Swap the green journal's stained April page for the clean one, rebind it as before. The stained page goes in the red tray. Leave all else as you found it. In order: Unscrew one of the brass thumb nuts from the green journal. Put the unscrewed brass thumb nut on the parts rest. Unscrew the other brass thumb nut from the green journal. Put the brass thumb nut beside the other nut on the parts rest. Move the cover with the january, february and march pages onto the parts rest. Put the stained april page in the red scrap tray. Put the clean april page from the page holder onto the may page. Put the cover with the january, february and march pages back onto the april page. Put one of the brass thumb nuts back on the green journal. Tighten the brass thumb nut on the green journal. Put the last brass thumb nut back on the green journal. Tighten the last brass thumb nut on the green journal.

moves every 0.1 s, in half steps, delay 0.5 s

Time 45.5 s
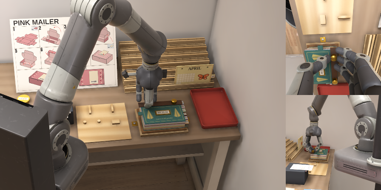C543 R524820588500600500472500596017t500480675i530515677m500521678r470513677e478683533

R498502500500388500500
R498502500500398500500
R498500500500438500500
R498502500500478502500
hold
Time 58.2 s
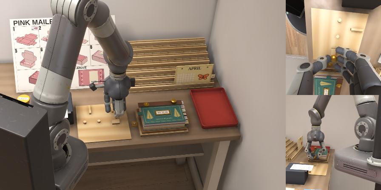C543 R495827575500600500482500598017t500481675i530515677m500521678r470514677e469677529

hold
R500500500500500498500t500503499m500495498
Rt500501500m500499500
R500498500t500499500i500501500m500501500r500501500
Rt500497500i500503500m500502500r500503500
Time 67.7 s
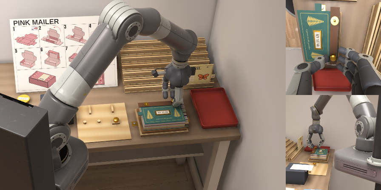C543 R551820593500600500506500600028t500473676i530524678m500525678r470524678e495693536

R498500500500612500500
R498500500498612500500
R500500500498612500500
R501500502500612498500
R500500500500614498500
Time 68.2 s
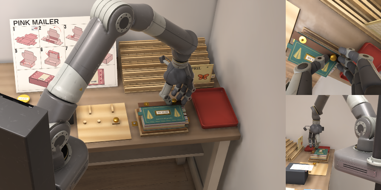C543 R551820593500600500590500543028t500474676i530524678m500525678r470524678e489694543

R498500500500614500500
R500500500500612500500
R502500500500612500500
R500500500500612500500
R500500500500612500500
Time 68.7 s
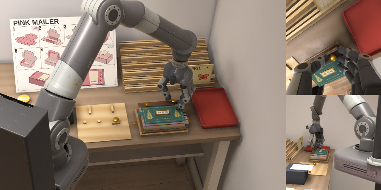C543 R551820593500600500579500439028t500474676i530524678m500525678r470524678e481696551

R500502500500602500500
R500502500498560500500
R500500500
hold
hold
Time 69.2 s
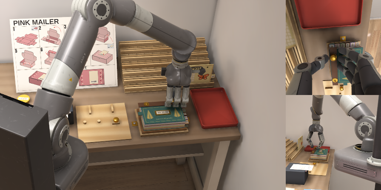C543 R551820593500600500483500401028t500474676i530524678m500525678r470524678e473701560

Rt500505500i500495500m500494500r500495500
hold
Rt500505500r500495500
Rt500501500i500501500m500499500r500499500
Rt500502499i500500499m500498499r500499500
Rt500505498i500498499m500496498r500498499
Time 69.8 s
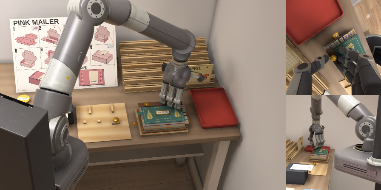C543 R551820593500600500458500409027t500474676i530524678m500525678r470524678e470703563

R500500500500490500500t500508497i500496499m500495498r500497499
R500500500500446500500
R500500498500404500500i500497500m500494499r500497499
R500500498502386500500m500494498
R500500498500382500500
R500498498500384500500t500507498m500493498
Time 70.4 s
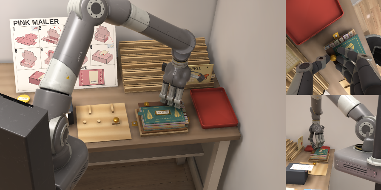C543 R551820593500600500459500409018t500479675i530519677m500520678r470518678e471703562

R500500498500386500500
R500500498500386500500
R500500500500388500500i500499500r500499500
R500500500500390500500
R502500499500390500500m500492498
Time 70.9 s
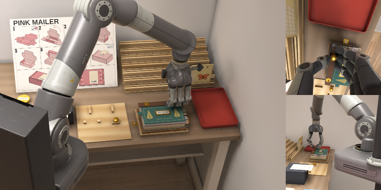C543 R551820593500600500550500414017t500480675i530516677m500520678r470515677e478697553

R502500500500390502500
R502500500500390502500
R502500500500388500500
R500500500500388500500
R500502500500390500500
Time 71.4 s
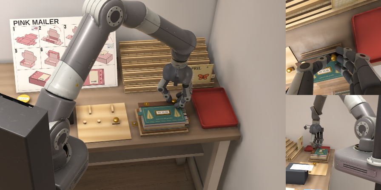C543 R551820593501600500600499504016t500480675i530515677m500520678r470514677e486694545

R500502500500390500500
R500500502500390500500t500506498
R500500502500390502500
R500502502500390502500
R500502500500392500500
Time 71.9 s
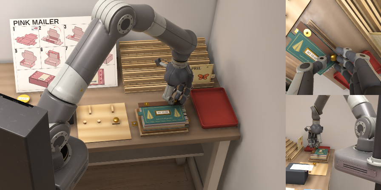C543 R551820593500600500544500590016t500480675i530515677m500520679r470514677e493693537

R500500500500394500500
R500502500500394500500
R500502500500394500500
R498500500500396500500
R498502500500400502500
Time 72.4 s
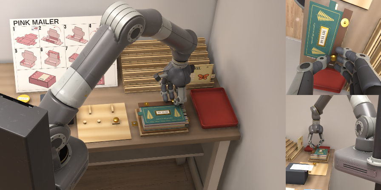C543 R551820593500600500443500582016t500480675i530515677m500520679r470514677e500694531

R498502500500436502500
R498502500500478500500
hold
R498500500500500500500
hold
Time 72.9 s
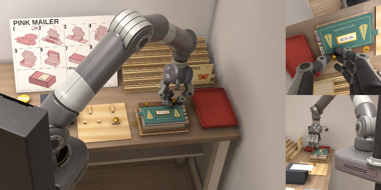C543 R551820593500600500400500495016t500480675i530515677m500520679r470514677e506696525

Rt500504499m500494498
R498502500500506500500t500502499m500498499
R500502500500514500500t500499500i500501500m500501500r500501500
R500502500500520500500t500498500i500502500m500502500r500502500
R500500500500528500500t500497500i500504500m500503500r500504500
R500500500500558500500t500496500i500505500m500504500r500505500
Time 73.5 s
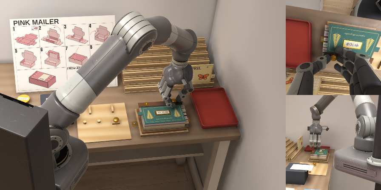C543 R551820593500600500403500475016t500480675i530515677m500520679r470514677e506696524

R500500498500590500500t500496500m500504500
R500500500500604500500t500498500
R500500500500608500500
R500500500500608500500
R500500500500608500500m500501500
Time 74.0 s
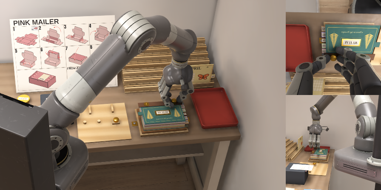C543 R551820593500600500400500496022t500477676i530517677m500522679r470517677e505695526

R500498500500608500500i500503501r500503501
R500498500500608500500t500499500m500499500r500504501
R500500500500608500500i500503501
R500500500500606500500
R500500500500608500500
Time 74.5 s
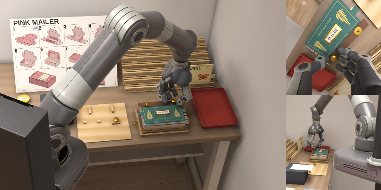C543 R551820593500600500443500582027t500475676i530520677m500525678r470520677e499694532

R500500500500610500500i500501500
R498500500500612500500r500501501
R498500500500612500500
R500500500500612500500r500501500
R500500500500612500500
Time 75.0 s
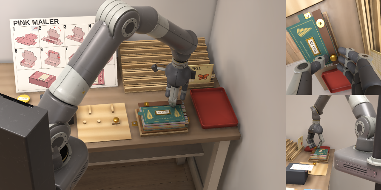C543 R551820593500600500542500591027t500474676i530523678m500525678r470523678e492693539

R500500500500612500500
R500500500498612500500
R500500500498614500500
R500500502500614500500
R500500500500612498500
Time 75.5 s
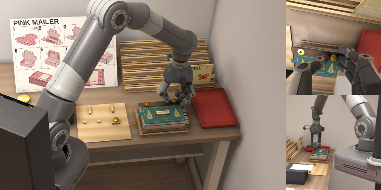C543 R551820593500600500600500505027t500474676i530524678m500525678r470524678e485694546

R500502500500612500500
R500500500500612500500
R500500500500612500500
R500500500500590500500
R500500500498544500500
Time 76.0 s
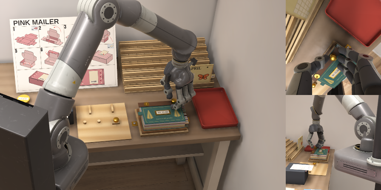C543 R551820593500600500550500413027t500474676i530524678m500525678r470524678e477698555

R500500500498512500500
hold
hold
Rt500505500i500495500m500494500r500496500
hold
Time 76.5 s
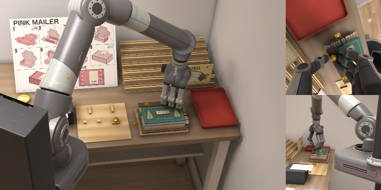C543 R551820593500600500459500409027t500474676i530524678m500525678r470524678e470703563

Ri500495500m500494499r500496500
Rt500504500i500496500m500496499r500496500
Rt500501500i500499500m500498499r500501500
Rt500504499i500499499m500497499r500499500
Rt500507497i500498499m500495498r500498499
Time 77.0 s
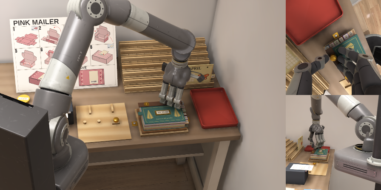C543 R551820593500600500457500410021t500477676i530521678m500521679r470522678e470704563

Rt500508497i500497499m500494498r500497499
R500500498500476500500t500508497i500497499m500493498r500497499
R500500498500430500500
R500500498500396500500
R500500498500384500500r500499500
R500500498500384500500
R500500498500384500500
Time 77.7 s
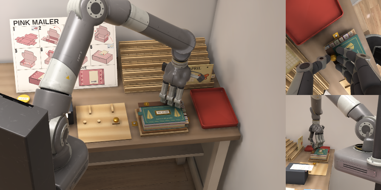C543 R551820593500600500464500407017t500480675i530516677m500520678r470518677e471703562

R500500498500384500500
R500500498500386500500
R500500500500390502500m500492498
R500500500500390502500
R502500500500390500500
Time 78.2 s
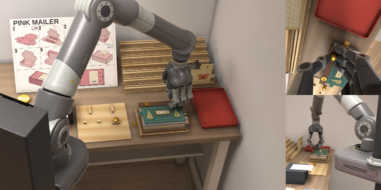C543 R551820593500600500565500424017t500480675i530515677m500520678r470516677e479697553

R502500500500388500500
R500500500500390500500
R500500500500390500500
R500500500500388502500
R500502500500390502500
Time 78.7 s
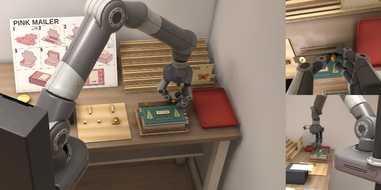C543 R551820593500600500598500521016t500480675i530515677m500520679r470516677e486694545

R500502500500390500500
R500500500500390500500
R500500502500390502500
R500502502500390502500
R500502500500392500500
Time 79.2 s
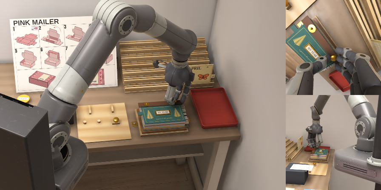C543 R551820593500600500528500596016t500480675i530515677m500520679r470516677e493693537

R498500500500394500500
R498500500500394500500
R500502500500394500500
R500502500500394502500
R500502500500408502500
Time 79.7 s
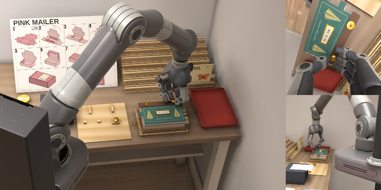C543 R551820593500600500430500572016t500480675i530515677m500520679r470516677e500694531

R498502500500450500500
R498500500500486500500
hold
hold
R498502500500506500500t500504499m500494498
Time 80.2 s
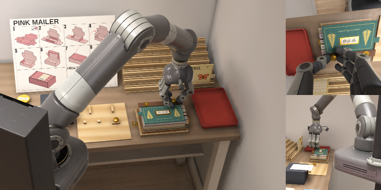C543 R552820593500600500402500482016t500480675i530515677m500520679r470516677e506696525

R498502500500514500500t500501500m500499500
R498500500500520500500t500499500i500501500m500501500r500501500
R500500500500530500500t500498500i500503500m500503500r500503500
R500502498500562500500t500497500i500504500m500504500r500504500
R500502498500594500500t500497500i500504500m500504500r500504500
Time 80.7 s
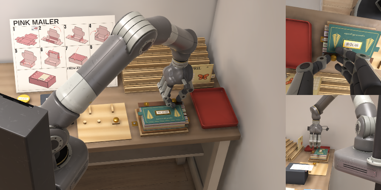C543 R551820593500600500403500477016t500480675i530515677m500520679r470516677e506696524

R500500500500606500500i500503500r500503500
R500500502500608500500m500503500
R500500502500608500500
R500500500500608500500m500502500
R500498500500606500500t500499500i500503501r500501501
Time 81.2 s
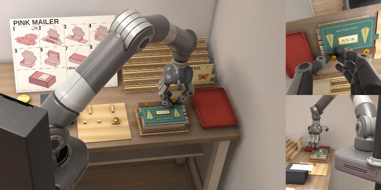C543 R551820593500600500403500526023t500477676i530518677m500523679r470520677e503695527

R500498500500606500500m500499500r500502501
R500500500500608500500t500499500i500504501r500502501
R500500500500608500500t500499500
R500500500498608500500r500501500
R500500500498610500500r500501500
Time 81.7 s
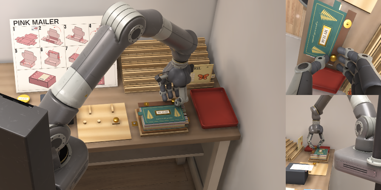C543 R551820593500600500473500596027t500475676i530520677m500526679r470522677e497694534

R500500500500612500500
R498500500500612500500
R498500500500612500500
R500500500500612498500
R500500500500614498500
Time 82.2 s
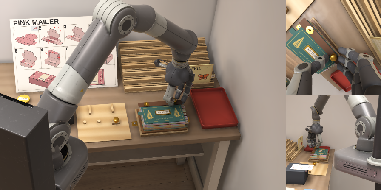C543 R551820593500600500570500571027t500474676i530524678m500525679r470524678e490694541

R500500500500614500500
R500500500500612500500e478512526
R500500500500612500500
R500500500500612500500
R500500500500612500500
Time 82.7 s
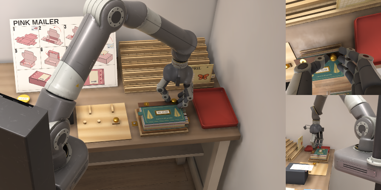C543 R551820593500600500595500470027t500474676i530524678m500525679r470524678e483695548

R500502500500612500500
R500500500500612500500
R500500500498586500500
R500500500498540500500
R500500500500510500500
